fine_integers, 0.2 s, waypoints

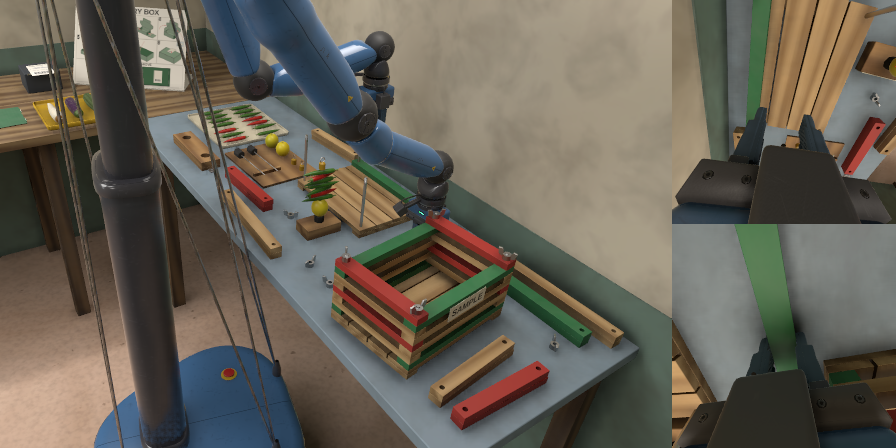R 541 -70 15, 0 0 -100, 35 -94 0, 29. L 501 216 202, 0 0 -100, -96 -26 -1, 42. Base. Camera -110 -1096 843, 31 78 -55, 94 -34 7
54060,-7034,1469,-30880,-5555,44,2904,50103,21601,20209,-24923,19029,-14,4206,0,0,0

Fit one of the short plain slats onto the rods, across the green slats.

54060,-7034,9469,-30895,-5467,5,0,50905,29808,20209,-24973,19049,12,4606,25,50,-3
